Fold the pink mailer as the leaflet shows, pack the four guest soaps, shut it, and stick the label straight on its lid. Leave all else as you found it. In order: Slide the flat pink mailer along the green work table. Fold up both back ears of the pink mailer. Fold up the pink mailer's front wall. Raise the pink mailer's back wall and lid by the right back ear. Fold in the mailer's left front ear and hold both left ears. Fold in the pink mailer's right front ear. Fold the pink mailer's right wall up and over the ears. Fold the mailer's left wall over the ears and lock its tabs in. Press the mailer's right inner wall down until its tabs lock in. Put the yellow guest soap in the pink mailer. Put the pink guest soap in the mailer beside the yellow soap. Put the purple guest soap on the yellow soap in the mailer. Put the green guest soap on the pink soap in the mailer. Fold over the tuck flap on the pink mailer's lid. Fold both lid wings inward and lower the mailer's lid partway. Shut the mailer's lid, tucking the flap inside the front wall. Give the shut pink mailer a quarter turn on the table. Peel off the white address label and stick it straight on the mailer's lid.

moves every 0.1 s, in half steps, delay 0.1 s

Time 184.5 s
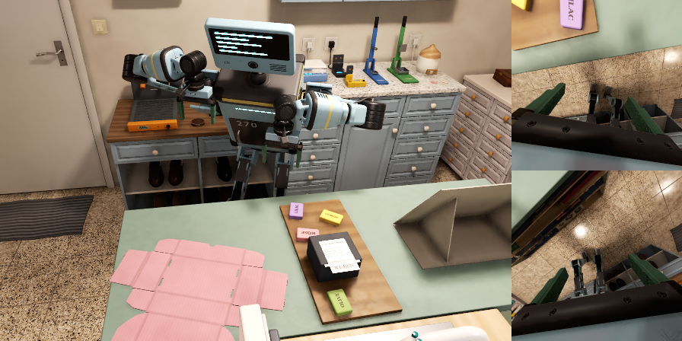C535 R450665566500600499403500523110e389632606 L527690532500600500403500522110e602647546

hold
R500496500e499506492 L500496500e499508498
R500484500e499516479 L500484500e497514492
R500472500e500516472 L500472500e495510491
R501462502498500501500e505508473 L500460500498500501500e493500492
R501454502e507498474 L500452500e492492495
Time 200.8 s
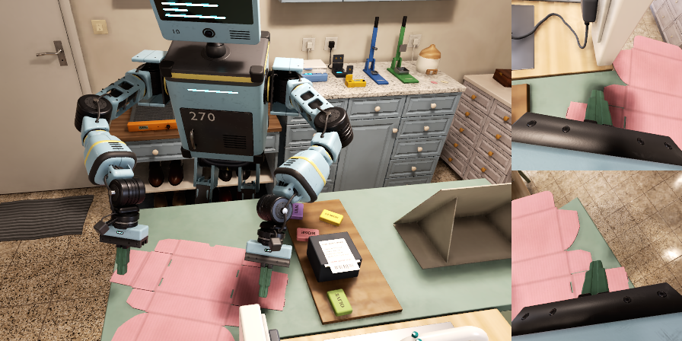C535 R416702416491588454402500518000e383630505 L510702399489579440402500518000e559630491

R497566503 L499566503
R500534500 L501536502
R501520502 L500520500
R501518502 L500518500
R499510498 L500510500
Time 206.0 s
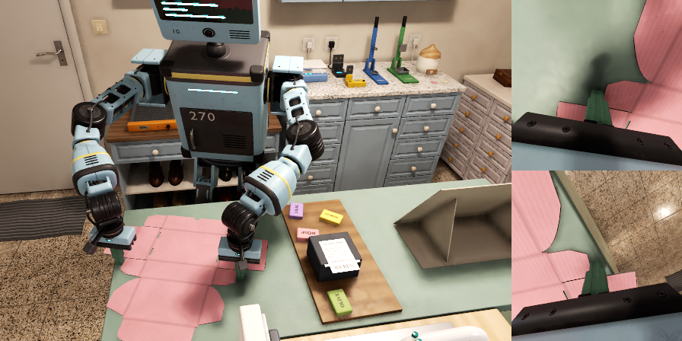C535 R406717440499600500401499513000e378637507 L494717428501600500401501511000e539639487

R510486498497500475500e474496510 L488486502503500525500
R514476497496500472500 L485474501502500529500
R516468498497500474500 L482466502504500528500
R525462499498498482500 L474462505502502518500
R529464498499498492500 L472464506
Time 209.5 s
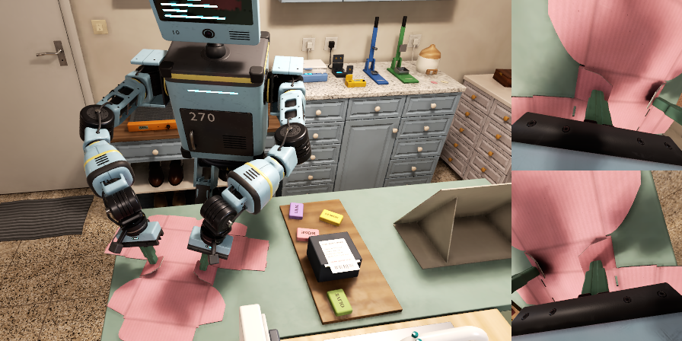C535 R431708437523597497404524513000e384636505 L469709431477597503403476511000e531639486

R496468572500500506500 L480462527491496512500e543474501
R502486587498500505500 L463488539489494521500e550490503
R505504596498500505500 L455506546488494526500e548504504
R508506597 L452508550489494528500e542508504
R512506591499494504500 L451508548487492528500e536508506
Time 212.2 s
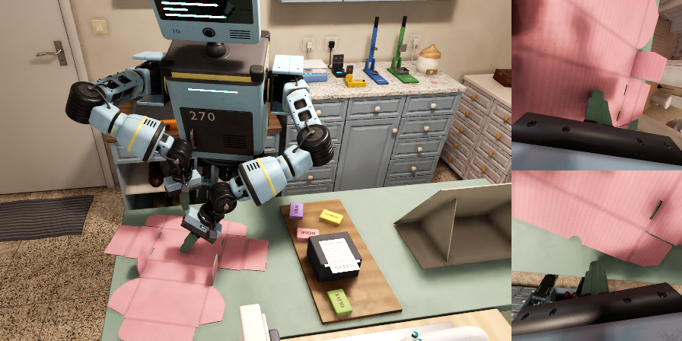C535 R446711496500600500412500452000e378621508 L450716451444581482417445510000e547643488

R503530497 L502532499
R501524496
R498514494
R498508494
hold
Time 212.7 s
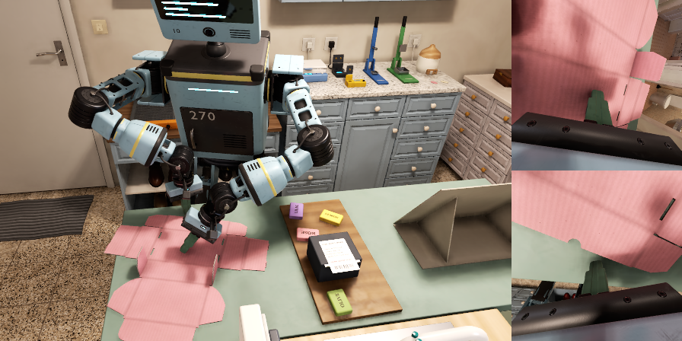C535 R447717496500600500412500452000e380625507 L450716451443580481418444510000e547644488

hold
R496504489
R496502482
R495500476
R496500478498500501500
R496496484486500503500
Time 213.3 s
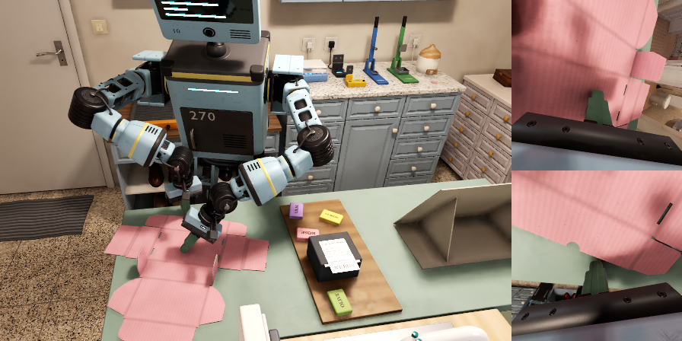C535 R446717494500600500412500452000e380626507 L450716451443580481418444510000e548644488

R496492484472500504500
R496488484465500504500e513470500
R496486484463500505500e516472498
R498484484465500504500e514480497
R498482482471500502500e512484498
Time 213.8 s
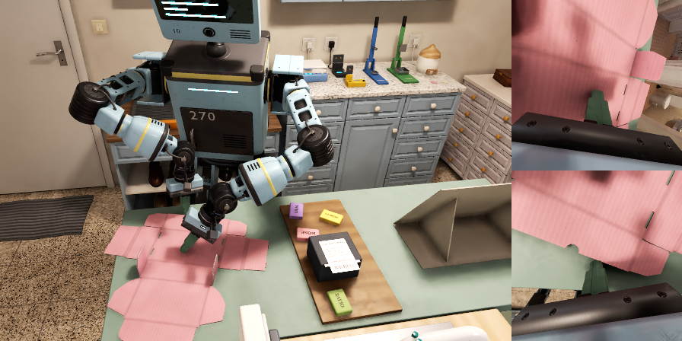C535 R446715493497597478413487453000e382621506 L450716451443580481418444510000e547644488

R498474477
R496468472496500499500
R495468463504500494500
R494474455512502485500
R496480448509504478500
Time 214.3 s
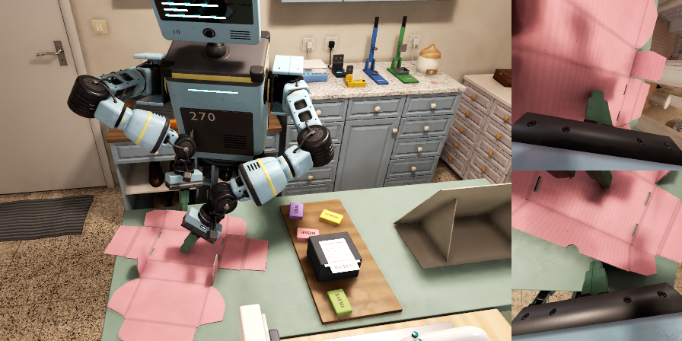C535 R446708490498595469412483455000e381616507 L450716451443580481418444510000e548644488

R496488444505506473500
R497496456504508475500
R498498467501510478500
R500498472501510480500
R499496473501508480500e477510513
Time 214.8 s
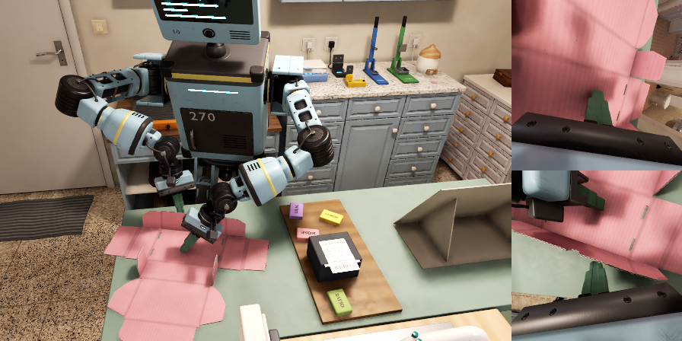C535 R445704480517595474409505460000e369619512 L450716450443580481418444510000e548644488

R500498470503508480500
R500498470506506481500
R500498472506506481500
R503498473506506481500
R502502476508506482500
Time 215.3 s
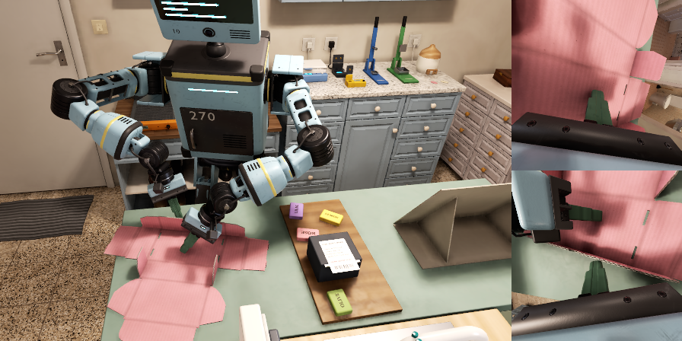C535 R445703475532592477409523466000e363623515 L450716450443580481418444510000e548644488

R502504476508506482500
R503506478508504482500
R501508480508504482500
R503516478512506481500
R502522476516508479500
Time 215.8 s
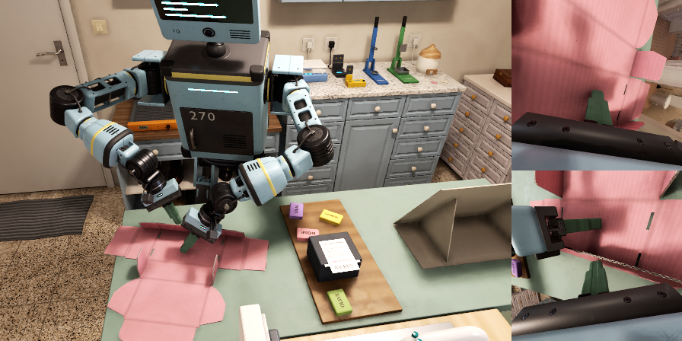C535 R445704470545587483412540473000e359629517 L450716450443580481418444510000e548644488

R502526482513504484500
R503530484505500492500
R502528487503500497500
hold
hold
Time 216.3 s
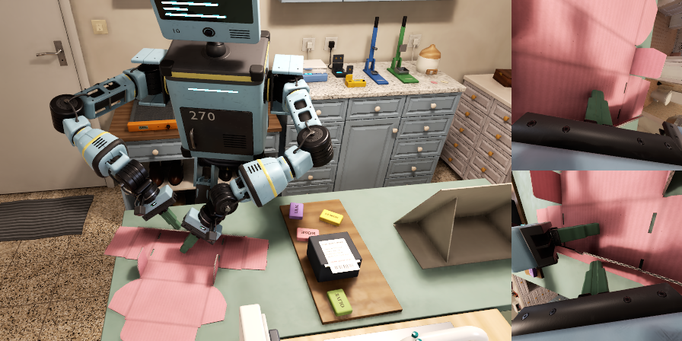C535 R445706467555582489417553479000e358637518 L450716451442580484418444512000e548645488

hold
hold
hold
hold
hold
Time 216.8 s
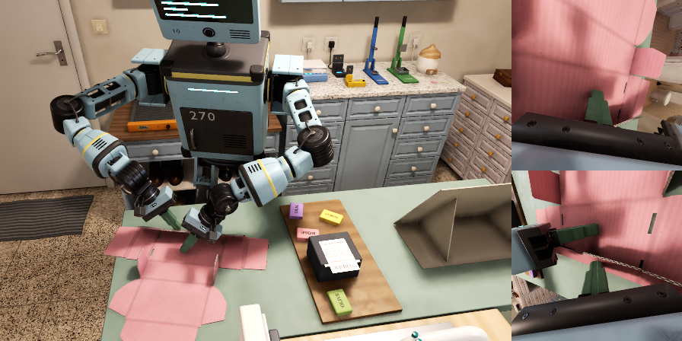C535 R445707467555583489417553479000e358637518 L450716450442580483418444512000e548645488

hold
hold
R487484481509502512500e517472487
R477460472517504524500
R472454464514508527500
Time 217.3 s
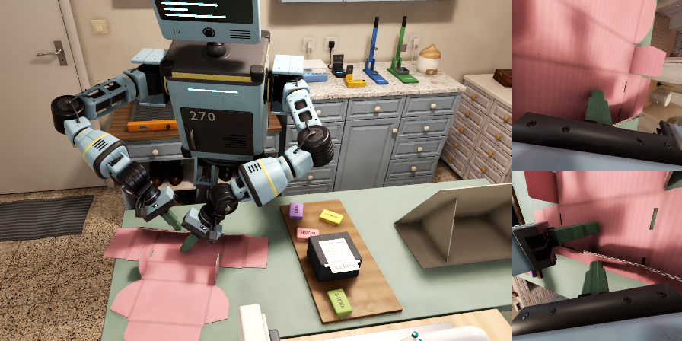C535 R446707467555583490417552480000e359636517 L450716450442580483418444512000e547644488

R469466469510512528500
R466476470508516529500
R465480468507516530500
R465482464508514527500
R467486457510514526514
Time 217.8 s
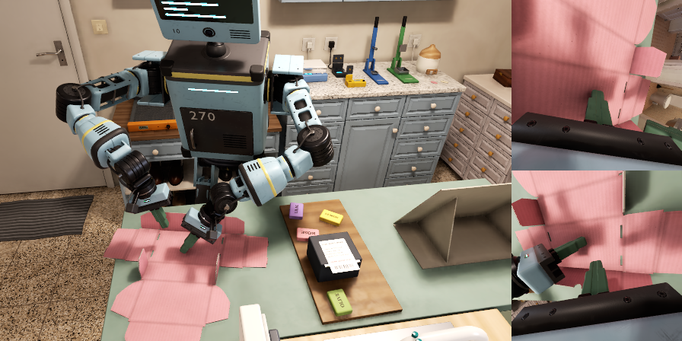C535 R436697459528596497404528496000e368624512 L450716450443580481418444510000e547644488

R466496442511510524500e561490474
R469504428512508521526
R475508432513506517500
R482508445509504512500
R483508453508502510500
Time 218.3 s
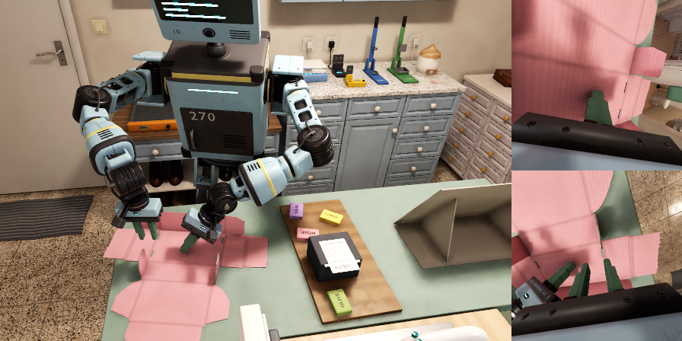C535 R428695444508600505401507507026e385624505 L450716450443580481418444510000e548644488

R483508455508502510500
R491506469505502507500
hold
R496504495
hold
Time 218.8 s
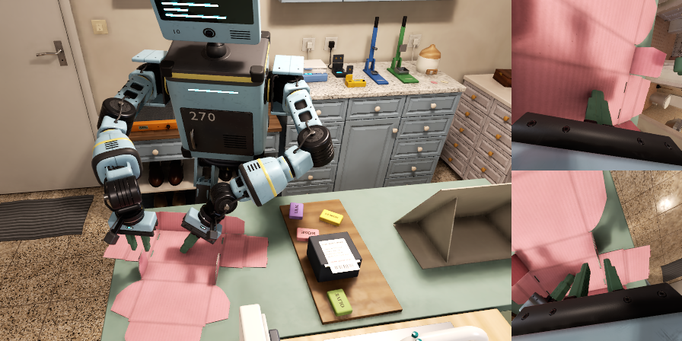C535 R425696435501599511400500509026e401631502 L450716450443580481418444510000e548644488

hold
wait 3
R499506496
hold
hold
hold
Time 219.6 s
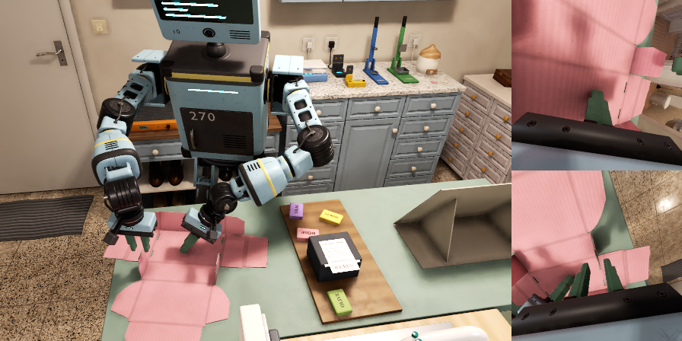C535 R425696435501599510400500509026e401631502 L450716450443580481418444510000e548644488

R498524494500498500497
R497546492500498500496
R497556492500496500500
R497548492500496500500
R498530494
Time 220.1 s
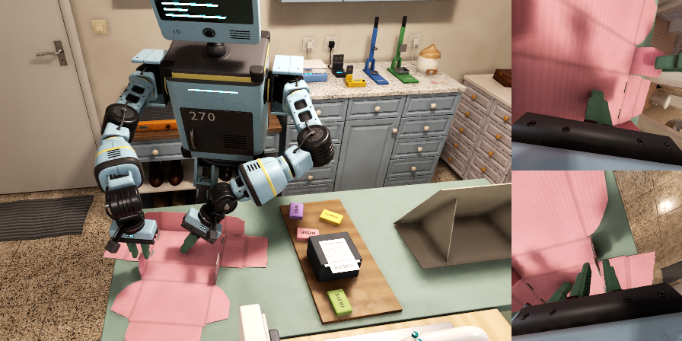C535 R425704434501599510400500508022e403637501 L450716450443580481418444510000e548644488

hold
hold
R499504496500500500495
hold
R499502496500500500495
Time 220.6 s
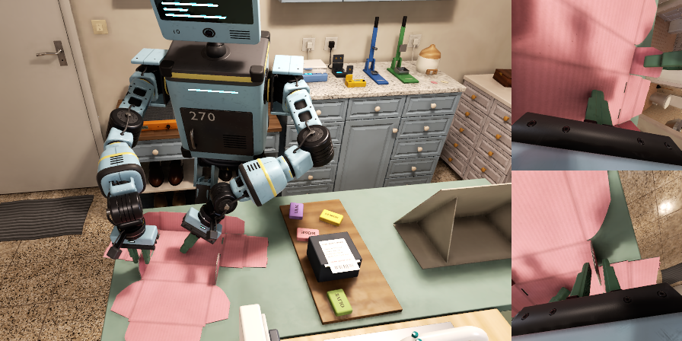C535 R424708434501599510400500507017e405639502 L450716450443580481418444510000e548644488

hold
R499502498502500499497
hold
R501504497500500500497
hold
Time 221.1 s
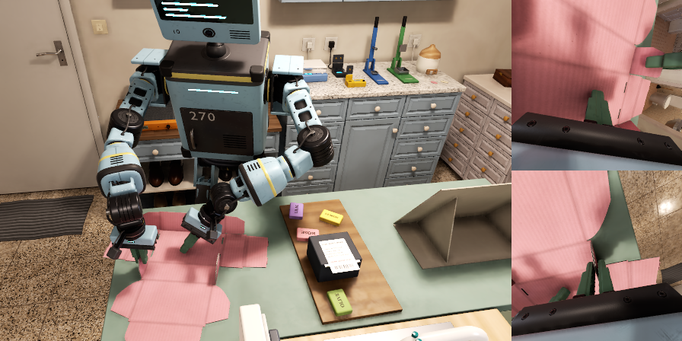C535 R424707434501599510400500507008e406639502 L450716450443580481418444510000e548644488

R494504496498500501497
R495502498492500503500
R496500501484500504500e436458504
R496500506482502502505
R497498510477502502500
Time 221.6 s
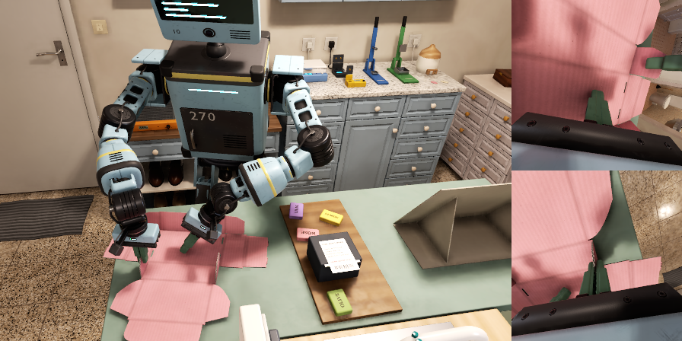C535 R425707435500600504400500507002e398635502 L450716450443580481418444510000e548644488

R498496513472502504500
R498496518469502503500
R497498522469502503500
R499500526469502503500e456464520
R500500528471502502500e459482517
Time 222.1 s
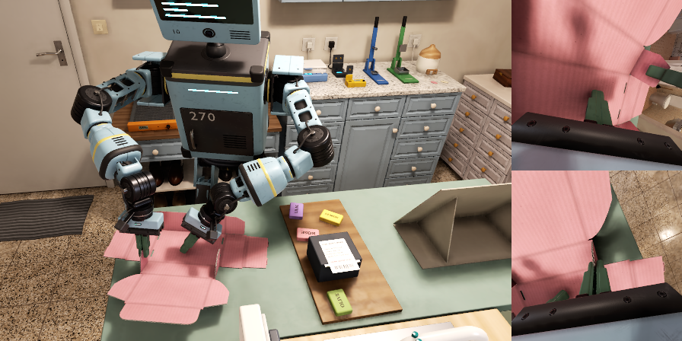C535 R425705438497597475400500509003e382622506 L450716450443580481418444510000e548644488

R500502530471500502500e461498516
R503506531472500504500e469506514
R504510535472502504500e479508508
R506516538472502504500e488512502
R509534548477500502500e489530500
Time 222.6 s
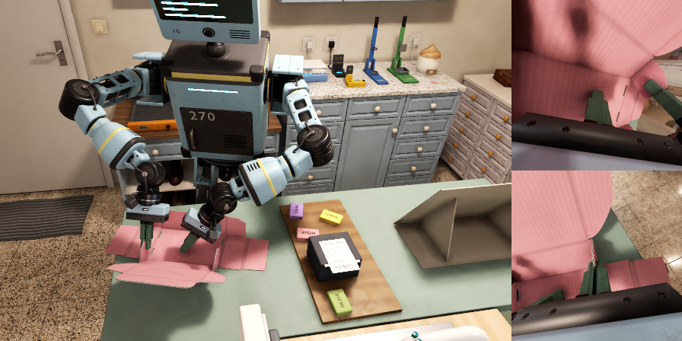C535 R425705444494585448401500512003e373621510 L450716450443580481418444510000e548644488

R511564558490498502500e485566501
R510572552500496500500e490568502
R506552528e496538499
R503526509e501510497
Re502504499
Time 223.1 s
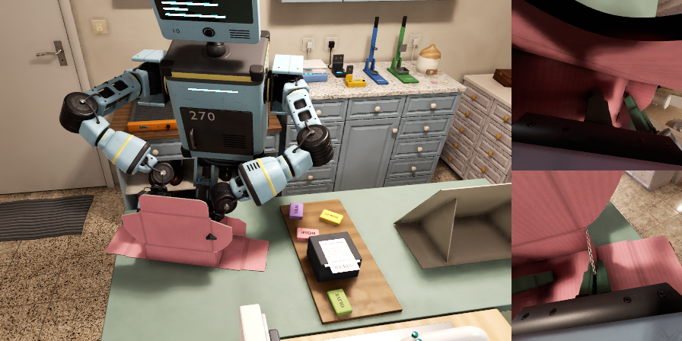C535 R427713454491573432401501514003e370632510 L450716450443580481418444510000e548644488

R503514503508498499500
hold
hold
R503516501 L510488503502502495500e506480498
R503518501 L518450504502502493500e516456498
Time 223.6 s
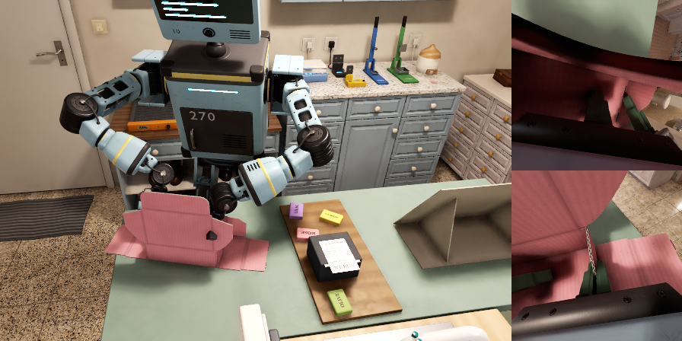C535 R427714455491574433401500514003e370632510 L450716450443580481418444510000e547644488

R501518502 L529436504502502482500e513440500
L539446503502504470500e499438498
L548464504502504465500e494442500
L555470505502502465500
L561470510503502467500
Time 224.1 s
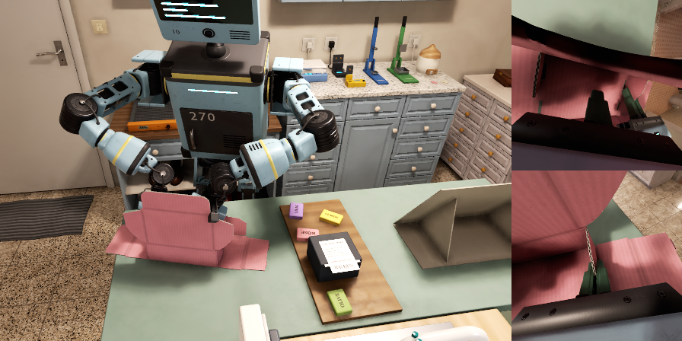C535 R427714455491574433401501513003e370632510 L457703452457589483410458511000e550630488

L568478518502502470500
L577484531501502478500
L586494543502502487500e563472522
L585500558503500490500
L571502572506500493500
